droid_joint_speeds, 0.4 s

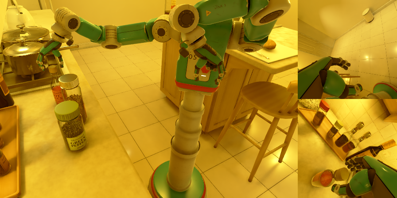R joints 3 73 37 90 51 -90 30, 289 -475 155, 4 3 -100, 68 -73 0, 45, tips 10 4 82, 14 59 83, 3 58 83, -8 58 80, -18 60 72. L joints 135 -1 -116 81 124 -112 160, 310 25 209, 0 0 -100, 8 -100 0, 40, tips 10 -6 82, 15 -56 83, 4 -56 83, -7 -26 43, -14 -26 39. Torso joints 401. Camera 777 2 463, -78 -22 -59, -29 96 2

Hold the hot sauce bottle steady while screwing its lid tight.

[-0.06, -0.48, 0.45, 0.22, -0.23, 0.12, 0.08, 0.00, 0.000, -0.038, -0.008, 0.000, 0.038, -0.008, 0.000, 0.040, -0.005, 0.000, 0.038, -0.004, 0.000, 0.030, -0.018, 0.00, 0.00, 0.00, 0.00, 0.00, 0.00, 0.00, 0.37, 0.000, 0.000, 0.000, 0.000, 0.000, 0.000, 0.000, 0.000, 0.000, 0.000, 0.000, 0.000, 0.000, 0.000, 0.000, 0.000]
